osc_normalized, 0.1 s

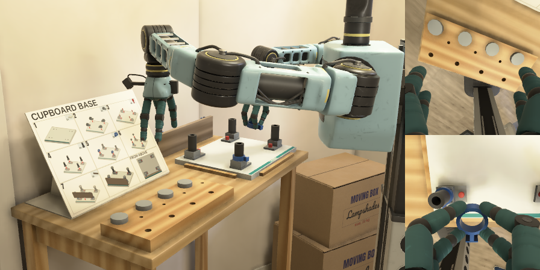R 333 -318 126, 14 -3 -99, -34 -94 -1, 15, tips 20 -15 130, 19 16 130, -19 16 130, -19 -16 130. L 513 122 208, 0 0 -100, 0 -100 0, 112, tips 19 66 131, 19 -66 131, -19 -66 131, -19 66 131. Base. Camera 147 1212 512, 22 -94 -27, -97 -23 0

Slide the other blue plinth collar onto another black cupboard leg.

[-0.054, -0.168, 0.019, -0.009, -0.024, -0.006, 1.00, 0.000, 0.000, 0.000, 0.000, 0.000, 0.000, 0.000, 0.000, 0.000, 0.000, 0.000, 0.000, -0.001, -0.002, 0.000, 0.000, 0.000, 0.000, -1.00, 0.000, 0.000, 0.000, 0.000, 0.000, 0.000, 0.000, 0.000, 0.000, 0.000, 0.000, 0.000, 0.000, 0.000, 0.000]
